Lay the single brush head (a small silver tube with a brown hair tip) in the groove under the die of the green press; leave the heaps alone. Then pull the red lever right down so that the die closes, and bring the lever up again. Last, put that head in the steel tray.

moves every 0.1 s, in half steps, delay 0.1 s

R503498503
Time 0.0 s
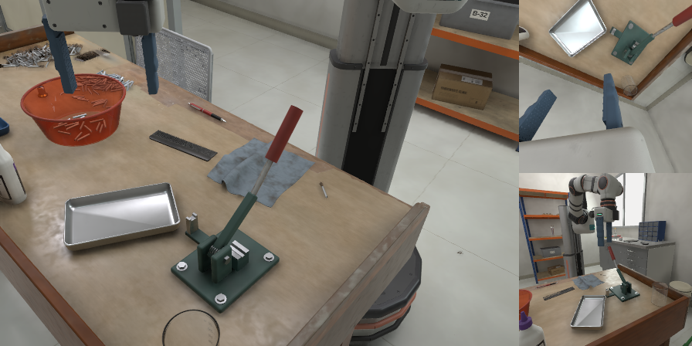C538 R468571378500600500600500507096e502500435

hold
R499502502499500502500
R490506502497498505500
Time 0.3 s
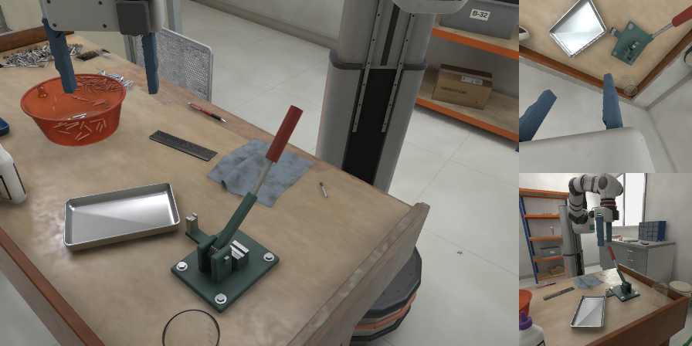C538 R467571378499600500600501507096e502500436

R484508502497496507500
R480512501496496511500
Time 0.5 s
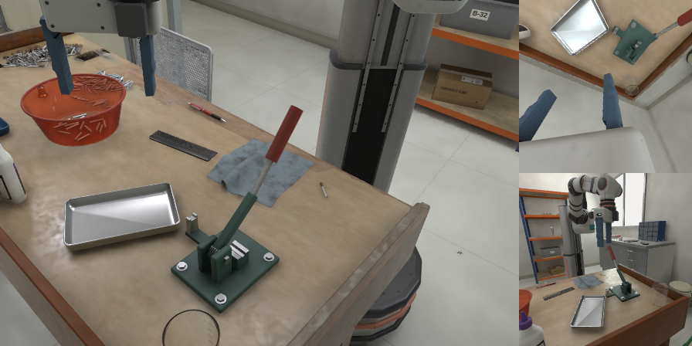C538 R465572378497600499600503508096e501500436

R477516499493494514500
R474518494490492517500
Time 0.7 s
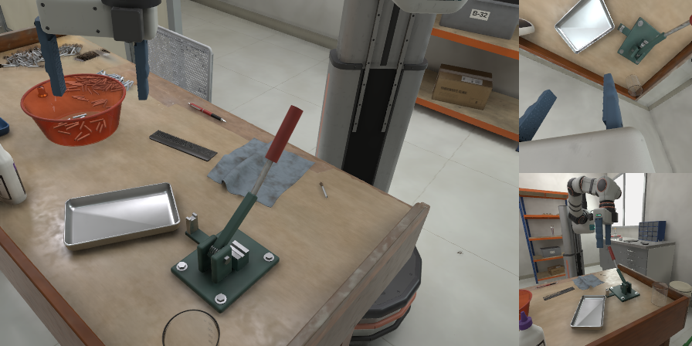C538 R463574377492600496599509510096e499501438

R475520489488488517500
R479520480483484516500
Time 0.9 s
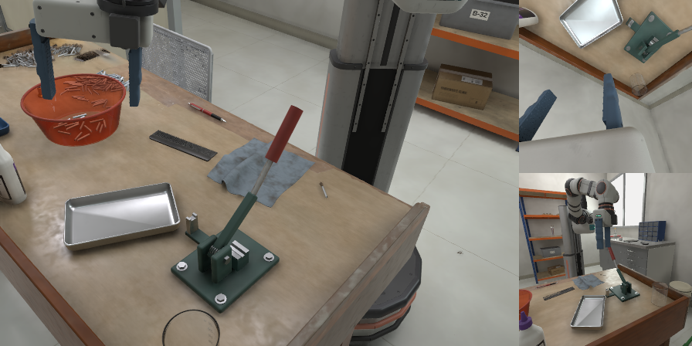C538 R459576376486599491598516514096e497502440

R487520470479478517500
R501520461475474516500
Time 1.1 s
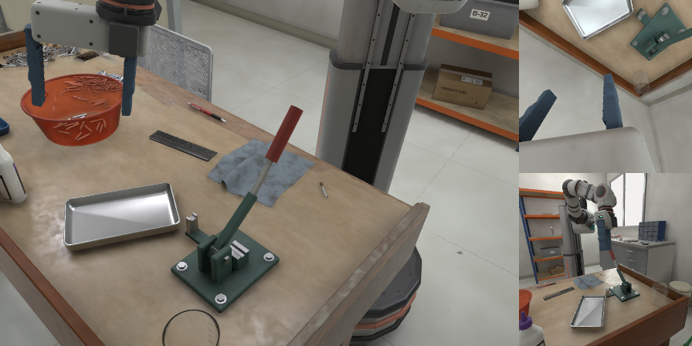C538 R458579373480597483595523521096e494504443

R521516450470470513500
R539506438464464512500
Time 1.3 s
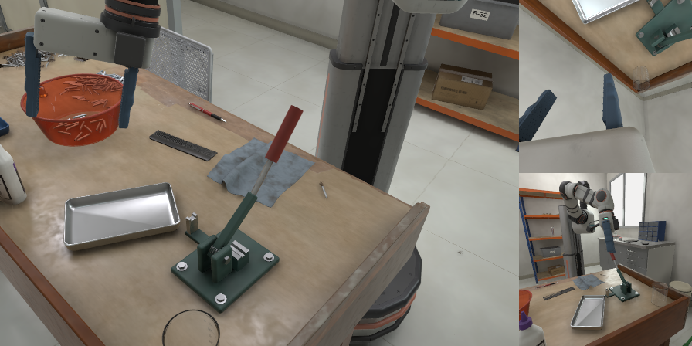C538 R459581367478593471591530529096e492507446

R550494431460458513500
R556480432460454515500
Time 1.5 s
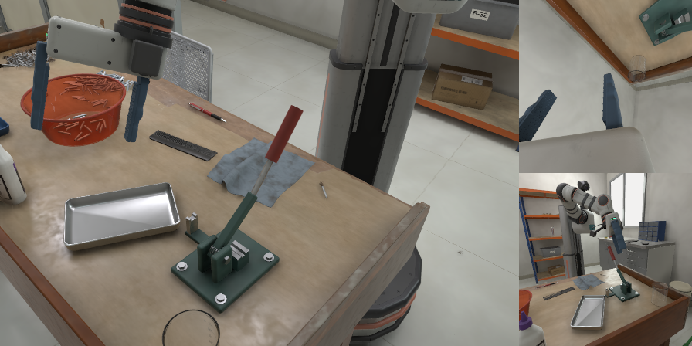C538 R464580360479586454583540538096e489510449

R563466434458452516500
R578456439457448516500
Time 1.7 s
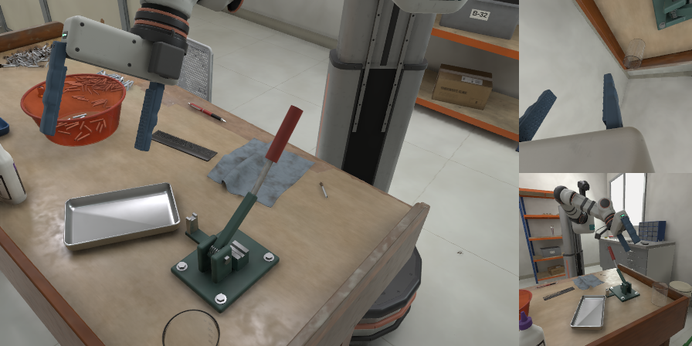C538 R471577352484577439573551546096e487513451

R597450447455444517500
R612444460455440519500
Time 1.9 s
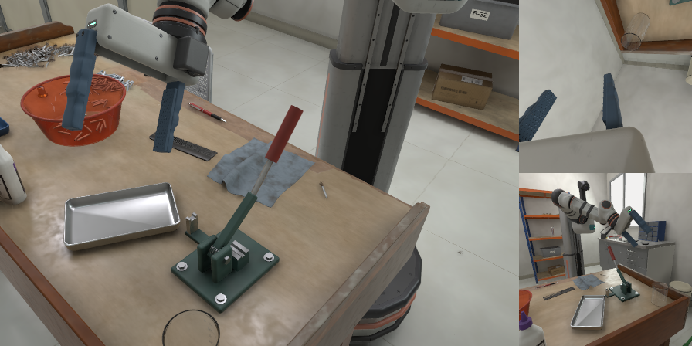C538 R478573347491569428562561549096e486515453

R619444475456438522500
R623450492459436526500
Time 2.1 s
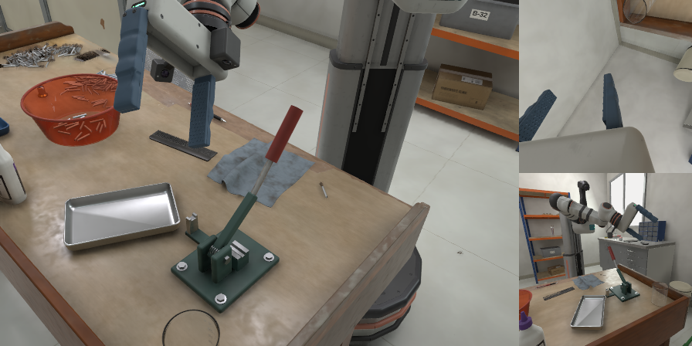C538 R494565343507552415540577550096e483522456

R630456511461434527500
R636462528462434529500
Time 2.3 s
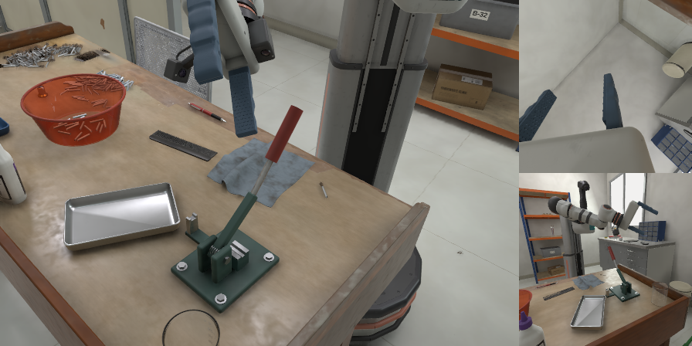C538 R505562343519544412524584548096e483524457

R638474546462434531500
R636486563464434533500e497538513
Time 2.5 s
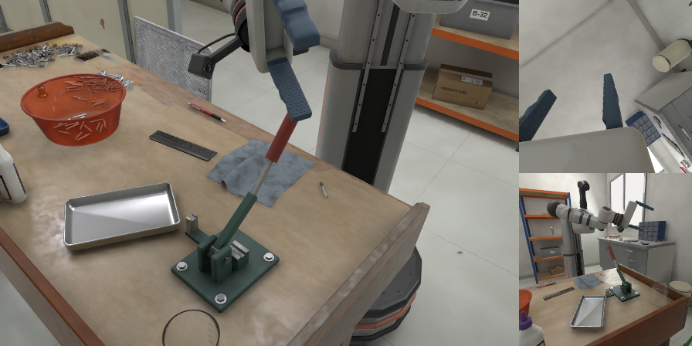C538 R523557349541533415497594535096e482531460

R629500577469436534500e498542511
R626522592472432539500
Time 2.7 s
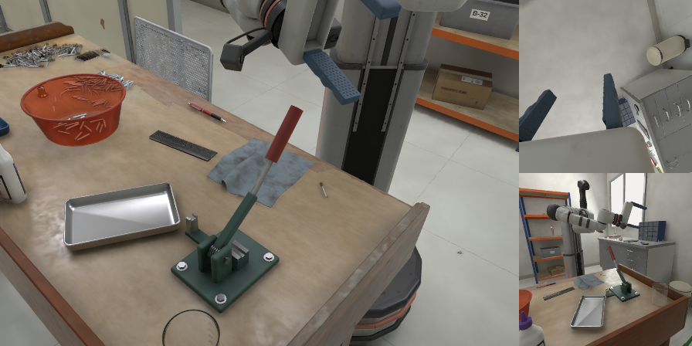C538 R537557357556529422478595520096e481535461

R607528592472438539500
R591536592474444539500
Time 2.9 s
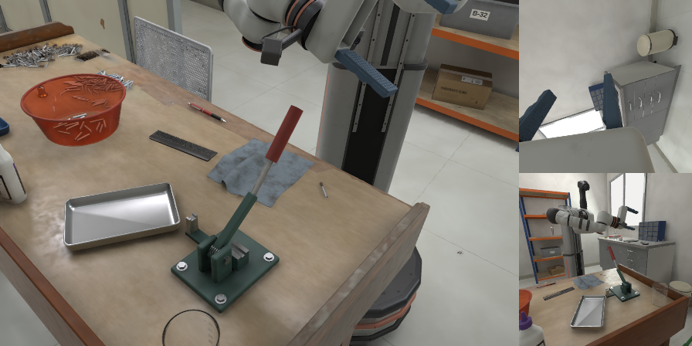C538 R546559364565530431464593507096e481537462

R574546588478448538500
R558554581480454539500e504536509
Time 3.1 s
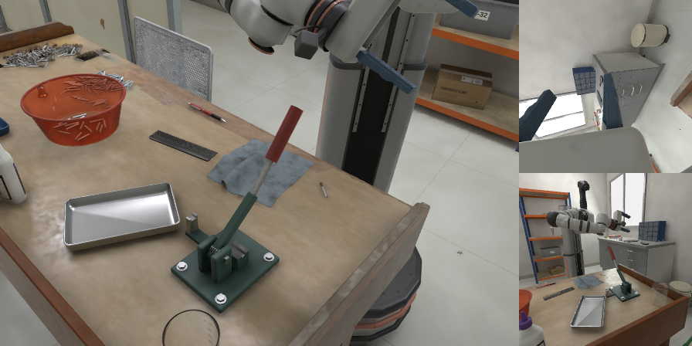C538 R556563374573534441451587489096e482541463

R543560572481460541500e506540509
R530560561483464541500e508534508
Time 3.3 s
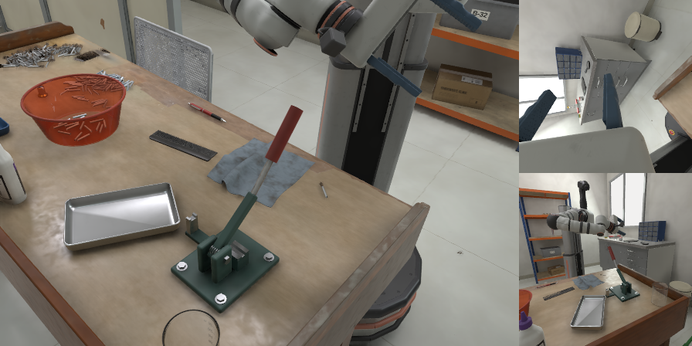C538 R562571384576543452439574470096e482547464

R520560551484468539500e508528508
R511556540484474537500e506524507
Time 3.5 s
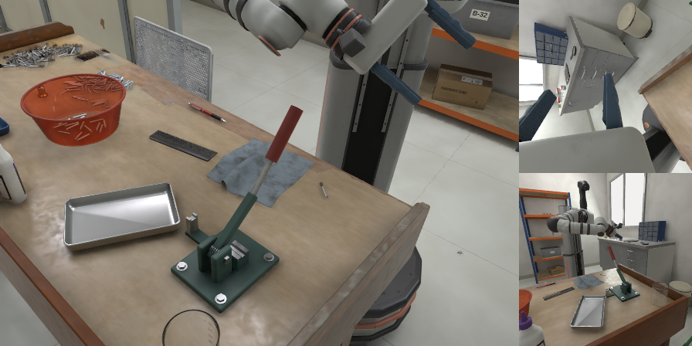C538 R564578390575551458434562457096e483550465

R503552532486480536500
R497546523489484531500
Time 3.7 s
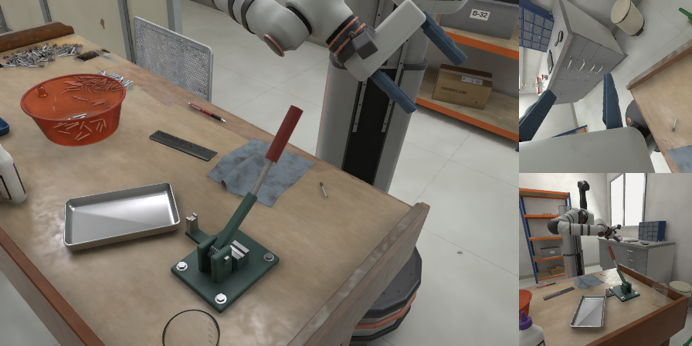C538 R565584394570558460430549448096e484552466

R495540515492486527500
R494534512493488524500
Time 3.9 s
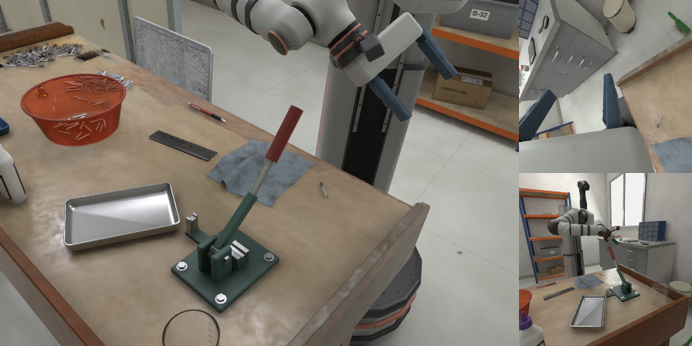C538 R564588396566564461428539443096e485555466

R494526508492492520500
R495520505493496516500
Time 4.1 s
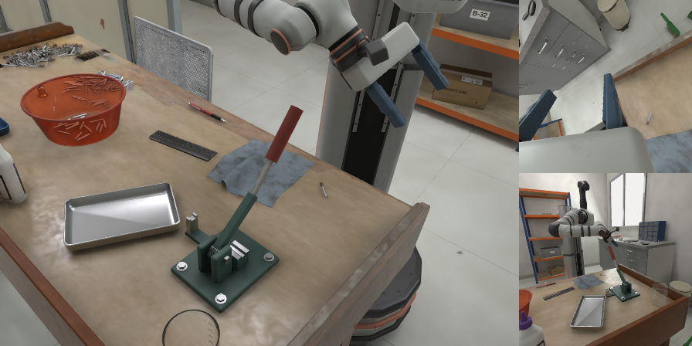C538 R563592396562568461427532439096e485556467

R497514503496496511500
R498508500499498506500
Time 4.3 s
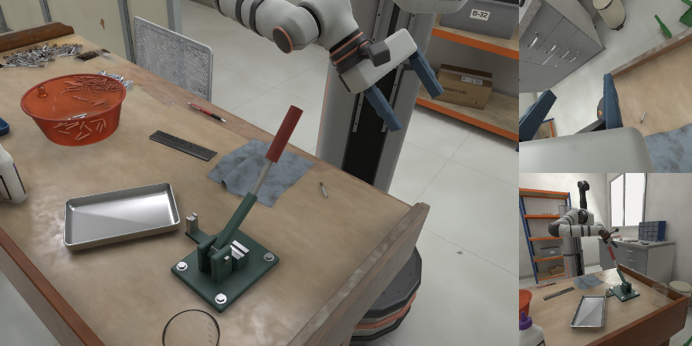C538 R562593397560570460427527438096e485556467

hold
R504500499500500502500
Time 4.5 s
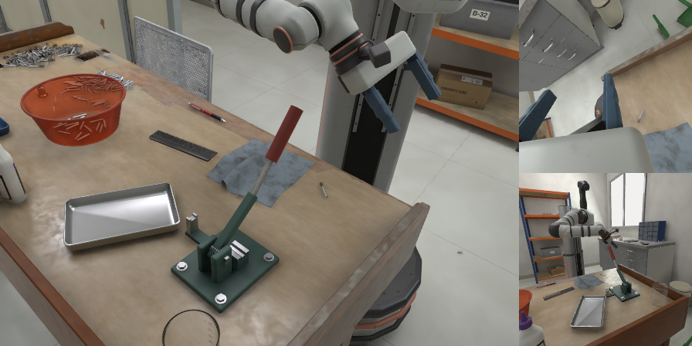C538 R562594397559570460427526437096e485557467

hold
hold
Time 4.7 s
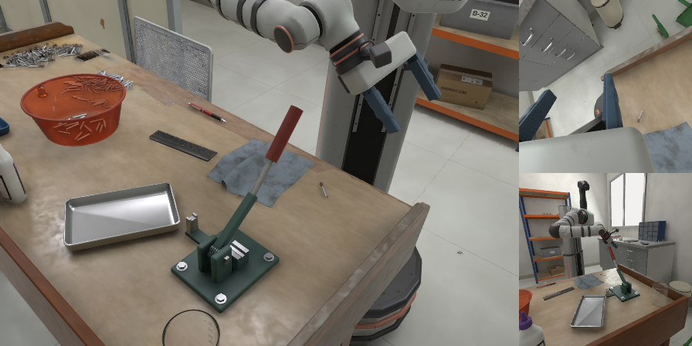C538 R562594397559571460426526437096e486558467

hold
R502500500
R499508504502500501500
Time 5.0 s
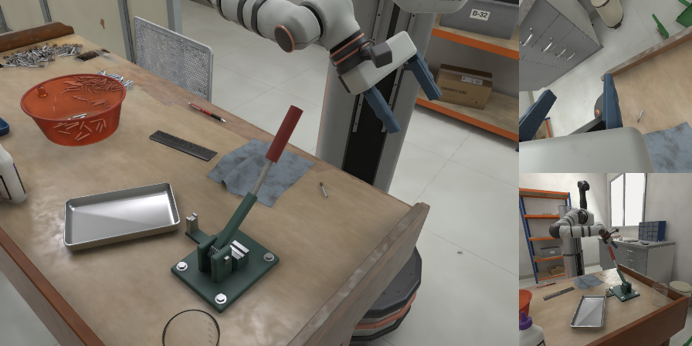C538 R562594397559571460426526437096e486558467

R493526512508502508500
R483546524514504517482
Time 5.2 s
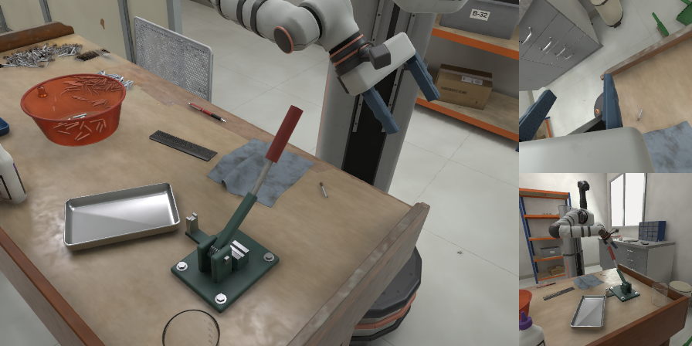C538 R562595397558572461426526438096e486557467

R472568539522506526500
R462584550532510532460
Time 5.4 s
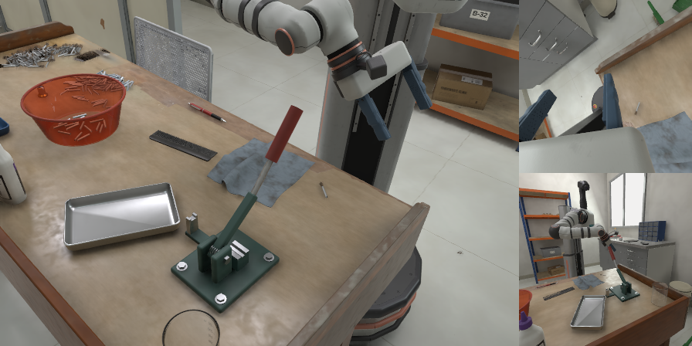C538 R558604402548581467422523442093e487561468

R455590555536518533500
R452590560536524533463
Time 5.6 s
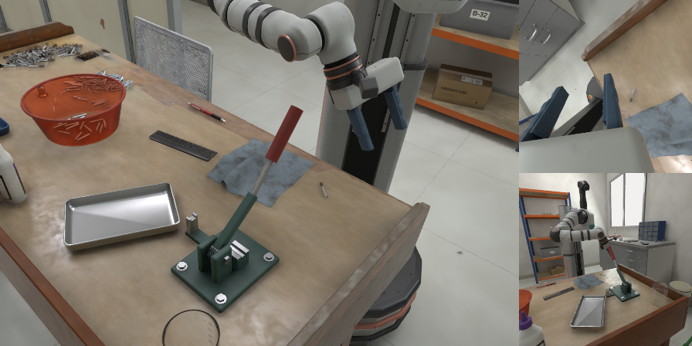C538 R553614408536590475416520450056e490567471

R452584560535528535500
R456574557532530534475
